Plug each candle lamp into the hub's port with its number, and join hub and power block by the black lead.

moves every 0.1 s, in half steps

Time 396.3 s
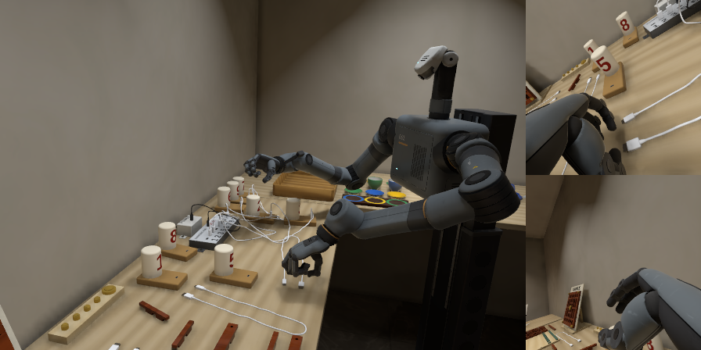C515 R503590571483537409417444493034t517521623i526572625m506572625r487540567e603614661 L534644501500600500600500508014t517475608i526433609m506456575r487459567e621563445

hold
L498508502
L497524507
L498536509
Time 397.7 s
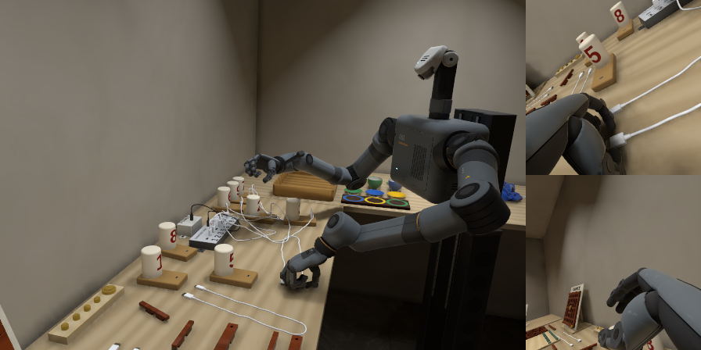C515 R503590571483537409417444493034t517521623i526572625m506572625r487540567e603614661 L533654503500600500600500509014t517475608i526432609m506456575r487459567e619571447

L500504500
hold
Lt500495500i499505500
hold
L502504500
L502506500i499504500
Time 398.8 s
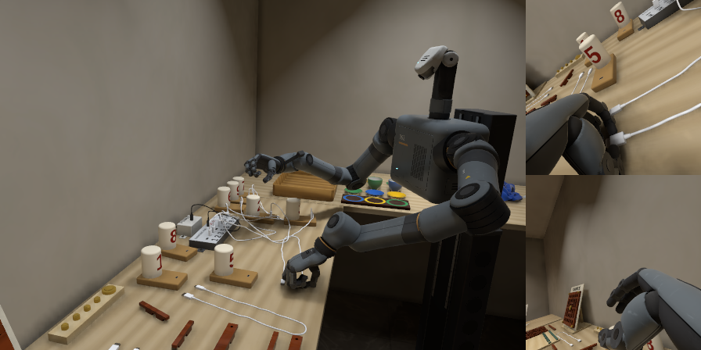C515 R503590571483537409417444493034t517521623i526572625m506572625r487540567e603614661 L533654503500600500600500509005t517470608i525441609m506456575r487459567e619571447

L502506500t502493497i500506496m500500497r500500497
Lt502490496i500508495
Lm500500497r500500497
Lt501490497i499509496m500500497r500500497
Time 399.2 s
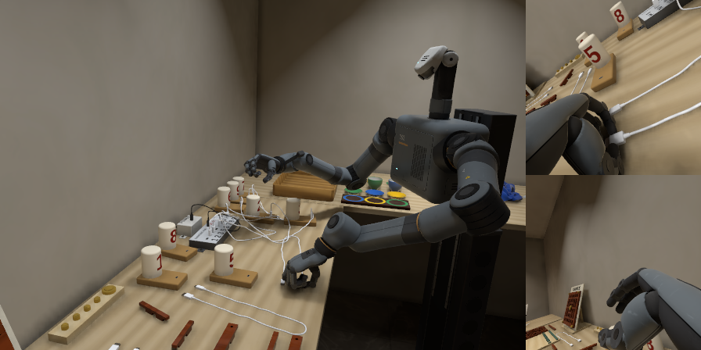C515 R503590571483537409417444493034t517521623i526572625m506572625r487540567e603614661 L533655503500600500600500509003t517468606i525442608m506456572r487459564e619571447

L502506500m500500497r500500497
Lm500500497r500500497
Lt502491497m500500497r500500497
L502506500500500498500
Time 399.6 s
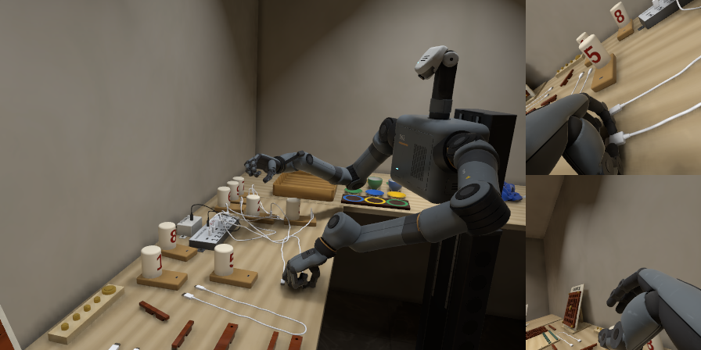C515 R503590571483537409417444493034t517521623i526572625m506572625r487540567e603614661 L533655503499600500600500509003t516468607i525442608m506456568r487459560e619571447

Lm500500497r500499497
hold
L502498500
L502484500i499510495m500499498r500499499
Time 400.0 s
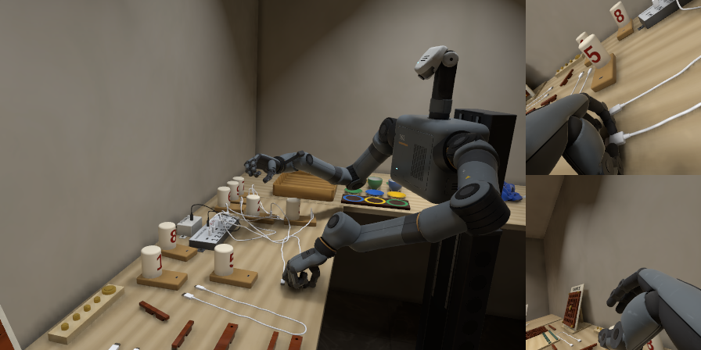C515 R503590571483537409417444493034t517521623i526572625m506572625r487540567e603614661 L533654503500600500600500509002t517468607i525442609m506456565r487458557e619571447

L500462500
L498440500
L495426505501498506500
L487420515507496515500
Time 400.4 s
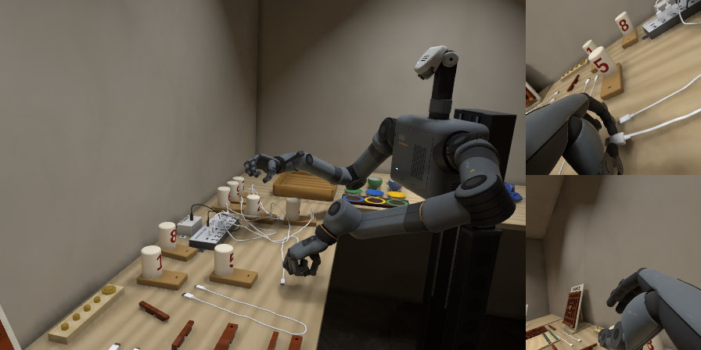C515 R503590571483537409417444493034t517521623i526572625m506572625r487540567e603614661 L533643503499600501600501509003t516468607i525442609m506455564r486457556e621565446

L476424528512492526500e507488496
L464436541516490533500
L456448551517488541500
L451458556521486547500
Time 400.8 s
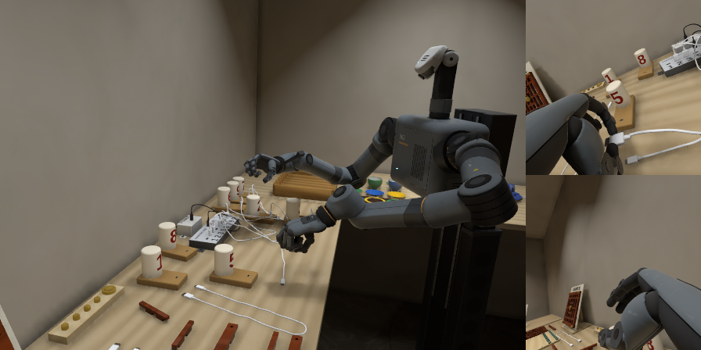C515 R503590571483537409417444493034t517521623i526572625m506572625r487540567e603614661 L525628512474596510596524517003t516468607i525442609m506455564r486457556e621567446

R499502494 L448462559523484550500
R496506482 L448464561524484552500e473582537
R495510470 L448468561522484551500e467582546
R494512464 L446468561522484551500e464580557
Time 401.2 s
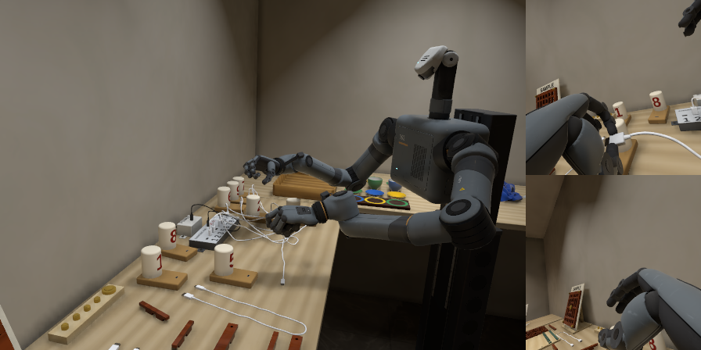C515 R502591567483537409417444493034t517521623i526572625m506572625r487540567e602616658 L512620525440578520579552534003t516468607i525442609m506455564r486457556e615584453

R493516461498500500500 L446468561521486547500e459572564
R492520457 L448468559519488541500e456558567
R493528459 L453470554516490533500e457542565
R494532462 L459474546510492525500e461526556
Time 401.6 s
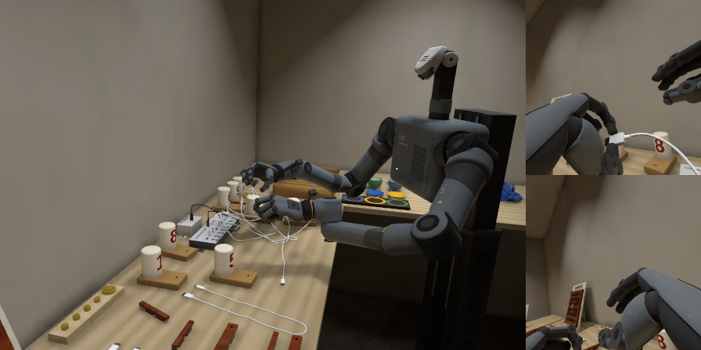C515 R500596558483536408418444493034t517521623i526572625m506572625r487540567e600619650 L500612537418553522556567549003t516468607i525442609m506455564r486457556e606596467

R495534470 L472484531505496515500e473512537
R497534478 L489492515
R498530482
R498528484
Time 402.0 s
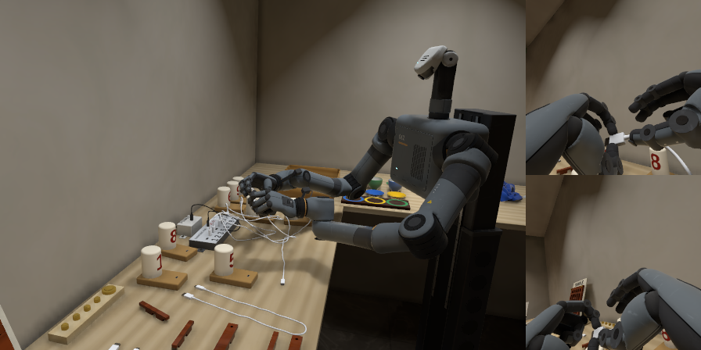C515 R500603553483536408418444493034t517521623i526572625m506572625r487540567e600620647 L497609542414547522551569551003t516468607i525442609m506455564r486457556e603598472

R500522490
R499510496
hold
hold
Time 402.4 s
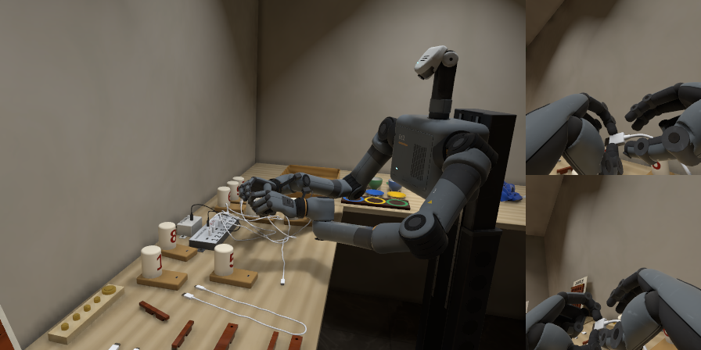C515 R499606551483536408418444493034t517521623i526572625m506572625r487540567e599620646 L497609541414547522551569551003t516468607i525442609m506455564r486457556e603598472

hold
hold
R501500496497504488500t500503500i500496499m500497500
R503500493494510473500m500498500r500500499
R504498491494514462500t501513497i499493498m500494498r500500497e538534414
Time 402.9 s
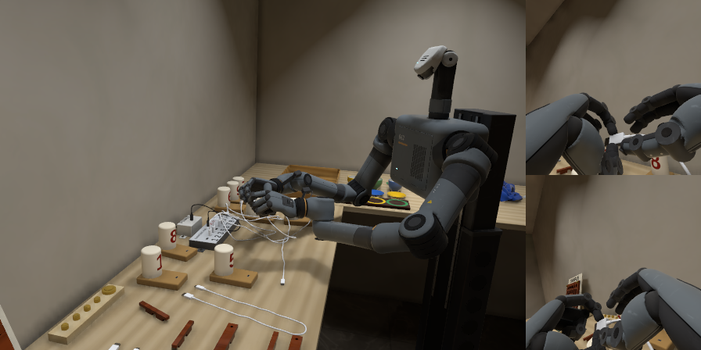C515 R500606551484536408411455499028t517524623i525569624m506570625r487540567e603624639 L497609542415547522551569551003t516468607i525442609m506455564r486457556e603598472

R504498491492516457500t500501500i500501500m500499500r500500499e527522428
R500500492492518455500t501509498i500496500m500495499r500500499e515512446
R501502494492518453500t499496501i500501501m500500501r500500501e505504458
R501498494490518455500t500506499i500497500m500497499e495498477
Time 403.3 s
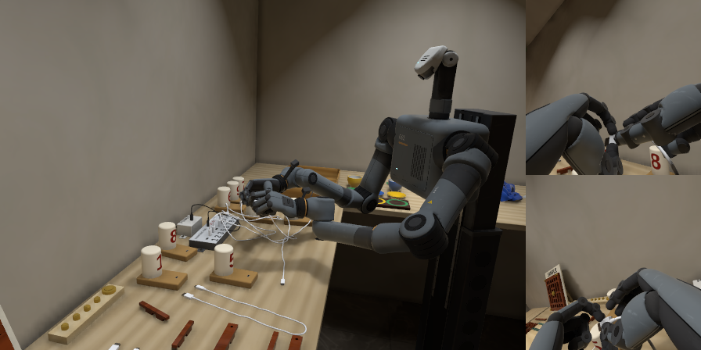C515 R500606549484536408402484511019t518531622i525566624m506566624r487540565e607627626 L497609541414547522551569551003t516468607i525442609m506455564r486457556e603598472

R500498492491516461500t499495502i500502501m500502501r500500501e486496491
R499502488493510471500t500496501i500502500r500500501e483496496 L500500500
R499504486496506480500t500498501i500498500m500499501e487496495 Lt503492497i499510493
R500502490498504490500t500504500i500495500m500495500e493496495
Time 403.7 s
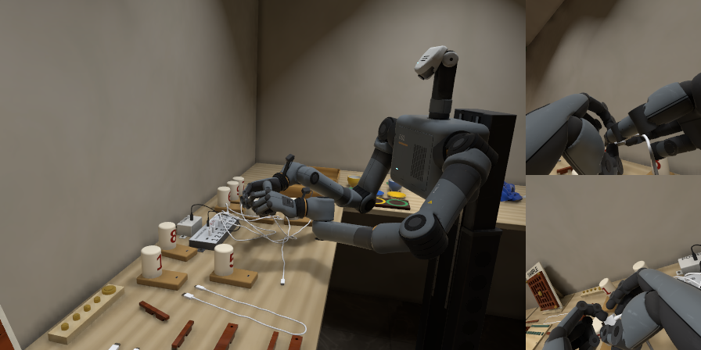C515 R500606547484535408402508520023t517527623i525567625m506567625r487540566e604626624 L497609541415547522551569551003t516468607i525442609m506455564r486457556e603598472

Re498498498
Rt500504500i500495500m500495500
Rt500504500i499495500m500495500
Ri500495500m500495500
